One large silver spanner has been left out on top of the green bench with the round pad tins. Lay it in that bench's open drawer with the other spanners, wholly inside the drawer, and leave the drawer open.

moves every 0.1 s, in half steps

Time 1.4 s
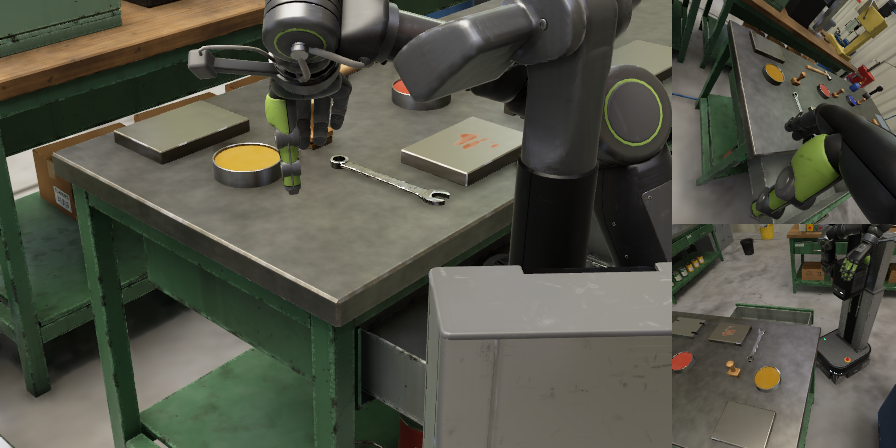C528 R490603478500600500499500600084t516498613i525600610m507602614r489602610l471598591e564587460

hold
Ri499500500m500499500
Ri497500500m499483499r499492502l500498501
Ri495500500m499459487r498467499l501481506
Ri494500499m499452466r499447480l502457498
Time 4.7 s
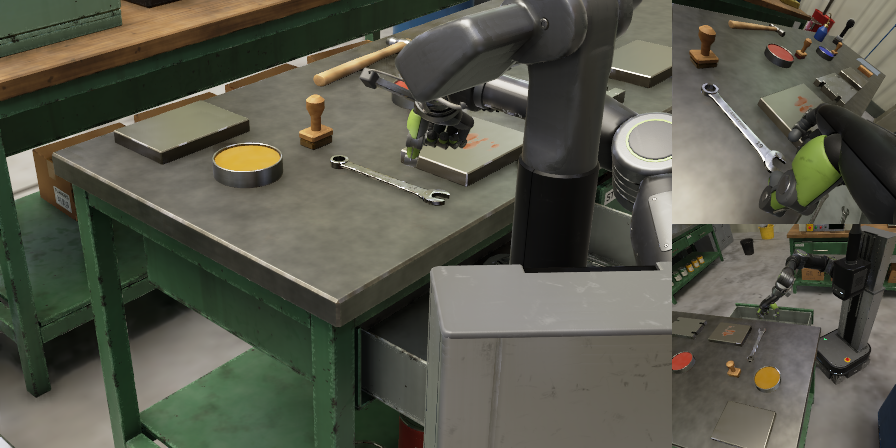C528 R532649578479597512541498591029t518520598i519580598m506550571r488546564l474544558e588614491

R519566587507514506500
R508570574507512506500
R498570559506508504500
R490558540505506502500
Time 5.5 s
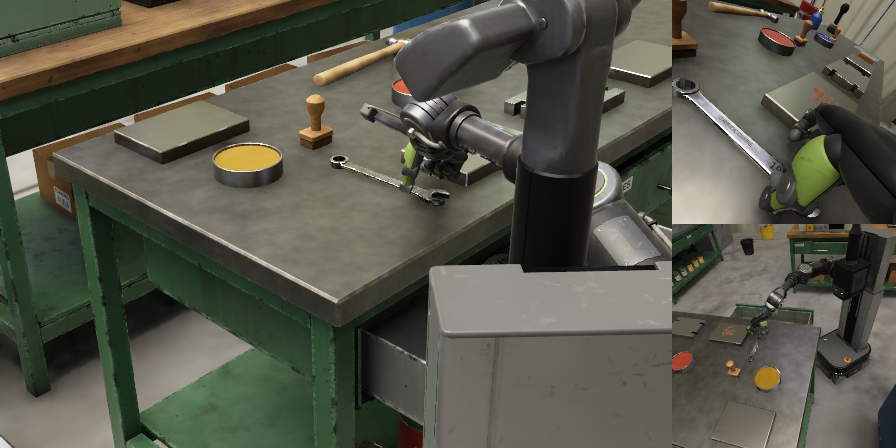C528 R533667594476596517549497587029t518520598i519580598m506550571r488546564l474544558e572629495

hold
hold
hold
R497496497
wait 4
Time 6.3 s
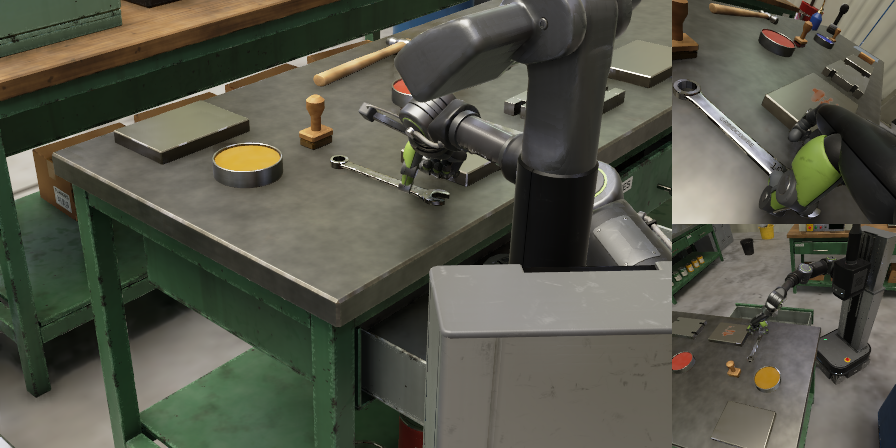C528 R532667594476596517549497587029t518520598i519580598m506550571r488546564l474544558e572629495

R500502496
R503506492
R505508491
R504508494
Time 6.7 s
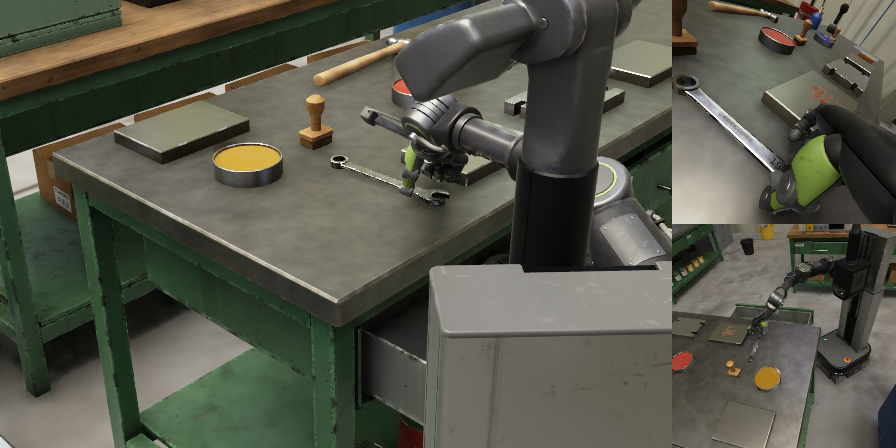C528 R533669593476596517549496587029t518520598i519580598m506550571r488546564l474544558e574629495

R504508494
R503510492
R502510495
R501510497
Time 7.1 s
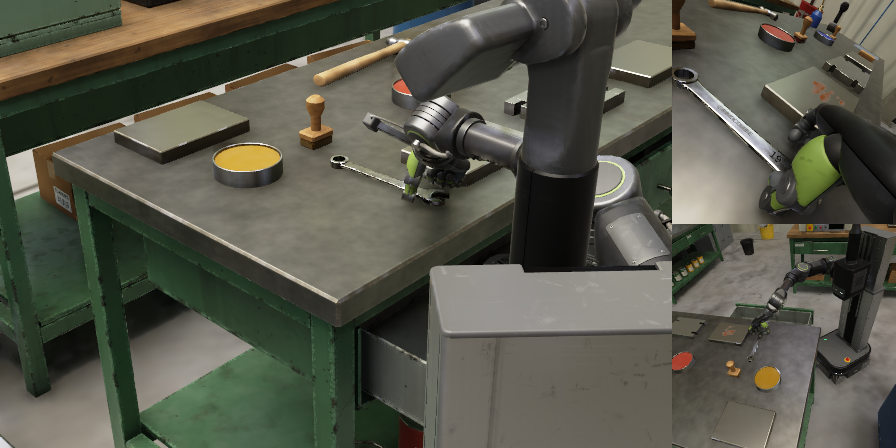C528 R534671592476596517549496587029t518520598i519580598m506550571r488546564l474544558e577628496

R499510498
R499510496
R499510498
R499498498
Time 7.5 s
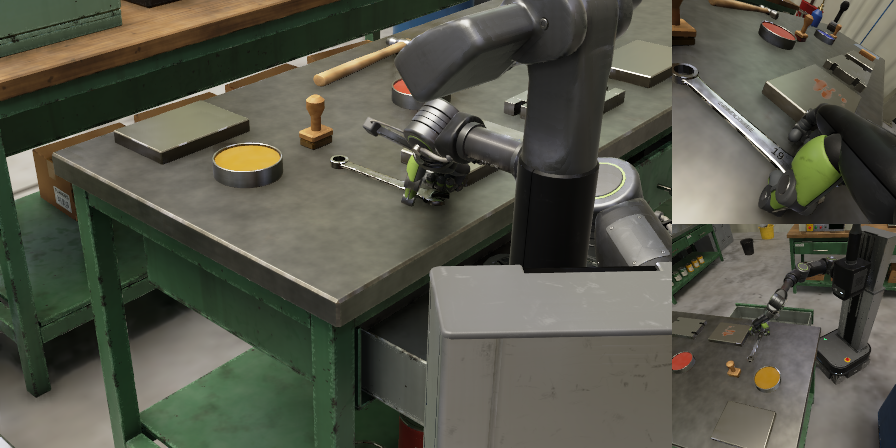C528 R534672592476595517549496587029t519520597i519580598m506550571r488546564l474544558e577629496

hold
hold
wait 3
Rt500502500i500498500
Rt500505500i501495500
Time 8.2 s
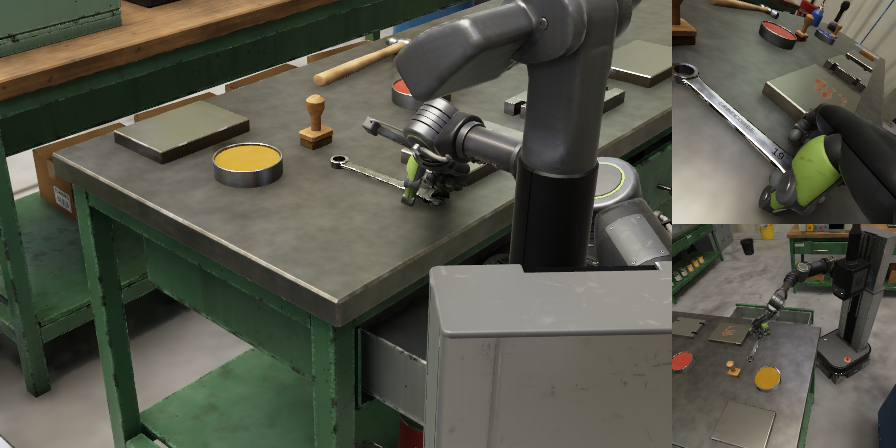C528 R533672592476596517549497587028t518521597i519579598m506550571r488546564l474544558e577629496

hold
Rt500504500i501495500
Rt500503500i500495500
Ri500495500
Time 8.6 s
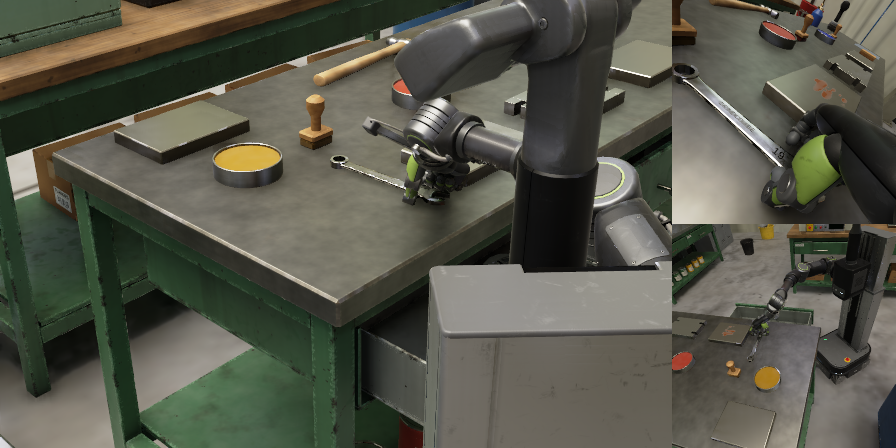C528 R533672592476596517549497587020t519525598i520573598m506550571r488546564l474544558e577629496

Rt500503500i500495500
Rt500502500i501495499
Rt500498500i501495499
Ri501495499
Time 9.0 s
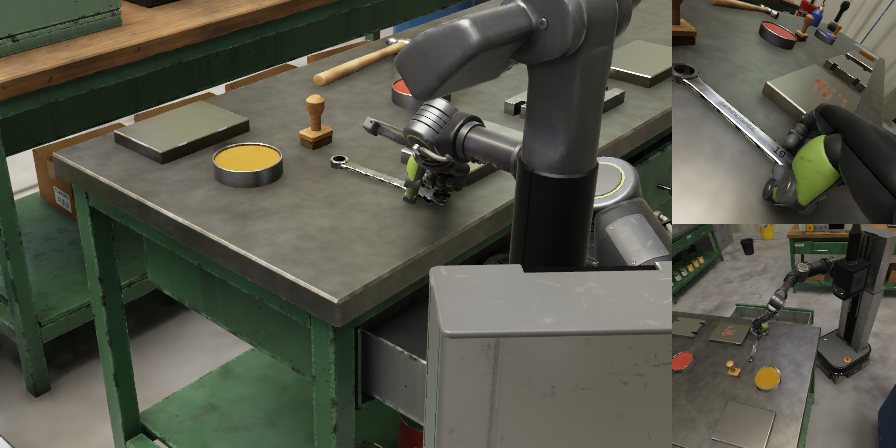C528 R533672592476596517549497587016t519526598i521567597m506550571r488546564l474544558e577629496

Ri501495500
Ri501495500
Rt500501500i500499500
Rt500504499i500499499m500500499r500500499
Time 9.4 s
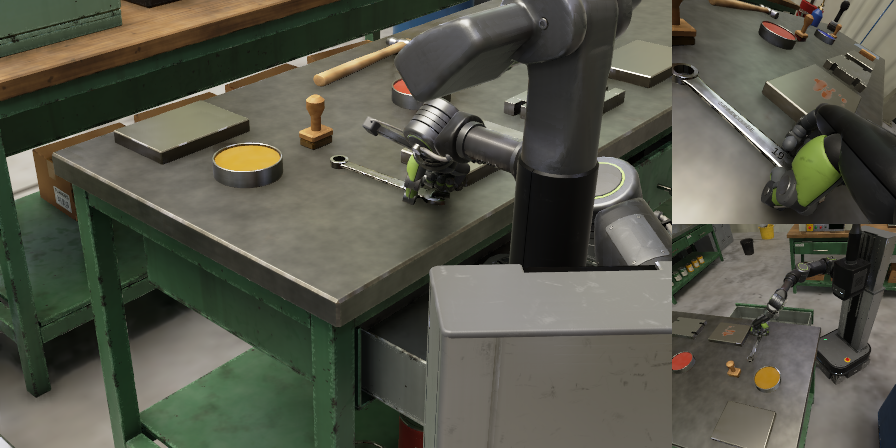C528 R534672592476596517549497587016t519525598i522563597m506550571r488546564l474544558e577629496

Rt500507498i500497498m500499497r500500497l501500498
Rt500505498i500497498
Rm500500497
R506498493i501495497m500500497r500500498l500500498
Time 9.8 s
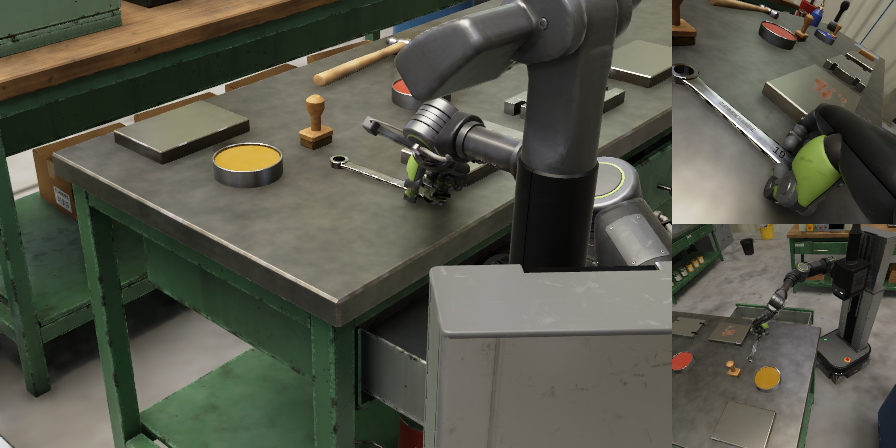C528 R533672592476596517549497587012t519529597i521565597m507549567r488546561l475544556e577629496

R514496486r500500498l500500498
R528496474i501494497m500500497r500500498
R539496463r500500498l500500498
R548496457t500503498m500500497r500500498
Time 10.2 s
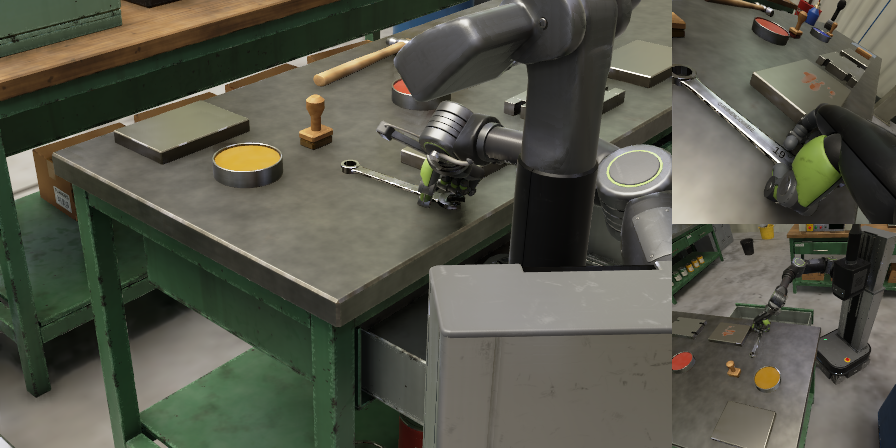C528 R540672587476596518549496587012t519529597i521565597m507550564r488546559l475544553e587625496

R549496455r500500498l500500498
R547496456i501493497m500500498r500500498
R544498459
R534498467
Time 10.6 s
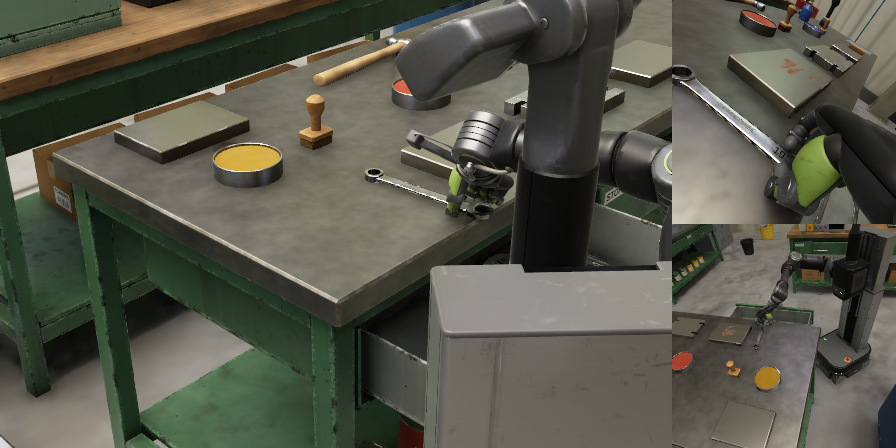C528 R549672579476595518549496587012t518529598i521565598m507550562r488546557l474544552e602621492

R523496476
R510498487m500501499r500501499l500501499
hold
R499498498
hold
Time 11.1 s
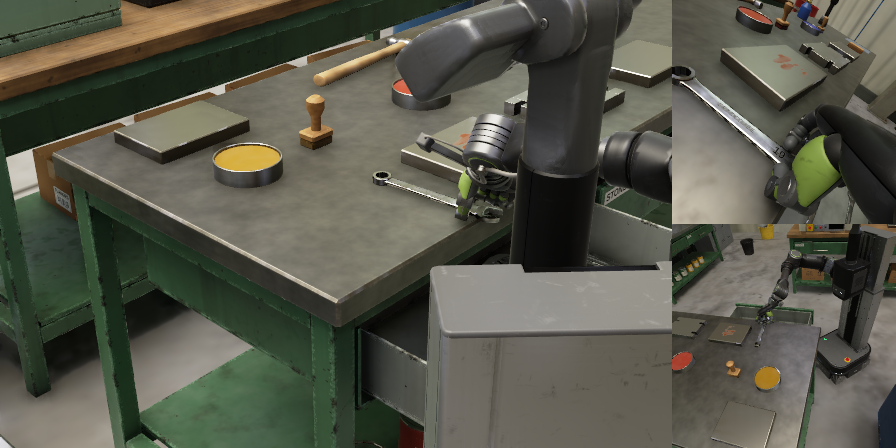C528 R551672577476596517549497587013t518529598i521565598m507551561r488547556l474545551e606620490

hold
Rt500501499i501496498
Rt500501500i500499500
Rt500499500i500501500
Rt500498500i500502500
R499498498t500497500i500502500
Rt500497500i499503500
Rt500493501i498510500m500499503r500500501l500499502
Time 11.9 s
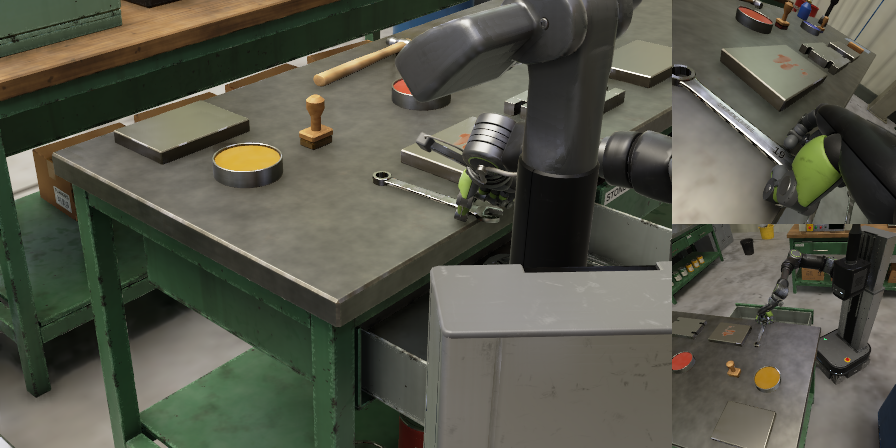C528 R551672577476596517549497587016t518526598i521567598m507551561r488547556l474545551e606620490

Rt500491501i498513500m500499506r500500503l500499504
Rt500493501m500499506r500499503
Rt500498499m500500505r500499505
Rt500501499m500501504
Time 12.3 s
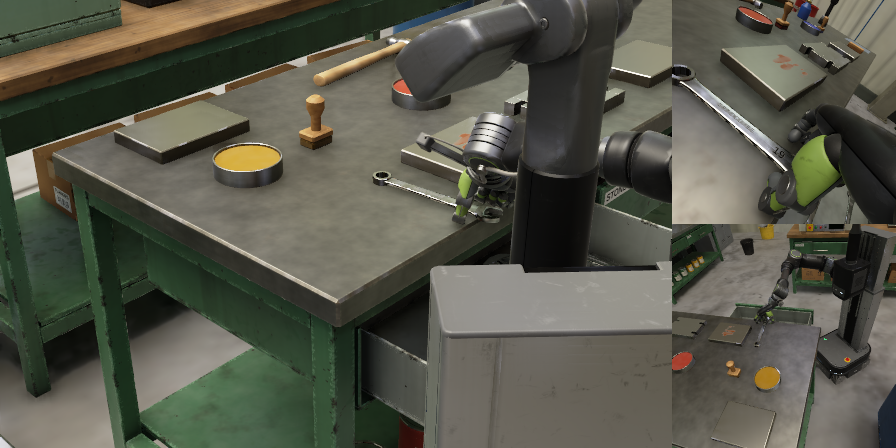C528 R551672577476596517549497587030t518518599i519580598m507549567r488546559l474544555e606620490

Rr500500504l500500503
R497496499499502498500
R493490505497504497500m500500501
R483484511496508495500r500500501l500500501
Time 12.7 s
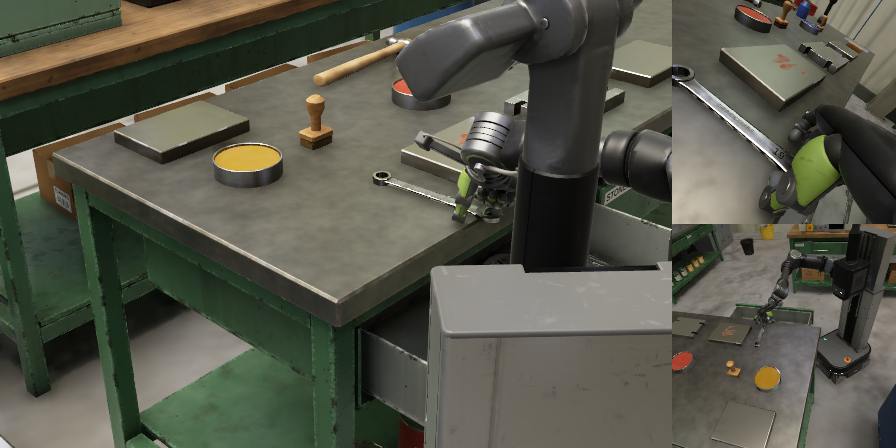C528 R551671577477596517550497587029t518520598i519580598m507550570r488546563l474544557e604620491

R473482519494512491500
R466484522491516488500
R465488525491516488500
R468494521492514490500
